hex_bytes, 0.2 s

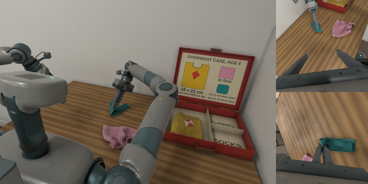R -109 599 904, -37 89 -27, 73 46 51, 8. L -361 461 782, 49 85 19, 38 -1 -93, 128. Base. Camera 651, 3 48 88, 100 -6 0

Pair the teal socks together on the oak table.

81D8528009347C0783F7C80080080080080080000F800800800
